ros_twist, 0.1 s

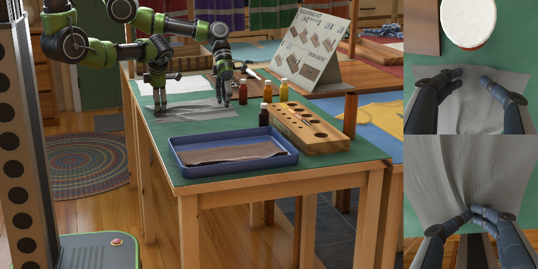R 347 65 815, 0 -3 -100, 15 -99 3, 0, tips 0 -5 142, 12 8 145, -12 8 145. L 583 102 822, -1 2 -100, 14 -99 -2, 30, tips 0 25 145, 12 -23 146, -12 -22 146. Base. Camera 304 -1665 1389, 10 93 -36, 99 -12 -3

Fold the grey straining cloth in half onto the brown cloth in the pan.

right_twist: {linear: {x: 0.000, y: 0.000, z: 0.000}, angular: {x: 0.00, y: 0.00, z: 0.00}}
right_gripper: {position: 0.000}
right_thumb: {thumb_x: 0.000, thumb_y: 0.000, thumb_z: 0.000}
right_index: {index_x: 0.000, index_y: 0.000, index_z: 0.000}
right_middle: {middle_x: 0.000, middle_y: 0.000, middle_z: 0.000}
left_twist: {linear: {x: 0.000, y: 0.000, z: 0.000}, angular: {x: 0.00, y: 0.00, z: 0.00}}
left_gripper: {position: 0.034}
left_thumb: {thumb_x: 0.000, thumb_y: 0.000, thumb_z: 0.000}
left_index: {index_x: 0.000, index_y: 0.000, index_z: 0.000}
left_middle: {middle_x: 0.000, middle_y: 0.000, middle_z: 0.000}
cmd_vel: {linear: {x: 0.000, y: 0.000}, angular: {z: 0.00}}
